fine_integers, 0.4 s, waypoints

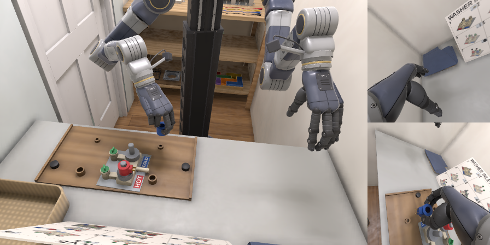R 398 -237 133, 0 1 -100, 87 49 0, 27, tips 15 24 124, 24 66 126, 6 66 125, -10 42 56, -22 42 51. L 582 80 257, 1 -1 -100, -100 2 -1, 96, tips 15 12 123, 21 -106 124, 4 -106 125, -13 -107 122, -28 -104 102. Base. Camera 965 -286 657, -73 15 -67, 17 99 4
39826,-23695,13318,-15858,-27070,-117,2715,1529,2414,12430,2357,6611,12559,601,6647,12499,-1009,4195,5621,-2186,4168,5098,58175,8048,25662,-21960,22464,-323,9600,1502,1199,12308,2112,-10566,12423,401,-10620,12530,-1256,-10690,12154,-2816,-10436,10223,0,0,0

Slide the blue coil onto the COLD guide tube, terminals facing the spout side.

41454,-29685,13196,-24721,-19277,-70,1296,1629,3643,12177,2258,5908,12395,586,6083,12315,-1009,4243,5576,-2143,4157,5093,58269,8035,25571,-21959,22463,-327,9600,1501,1199,12308,2112,-10566,12423,401,-10620,12530,-1257,-10690,12154,-2816,-10436,10223,18,25,1
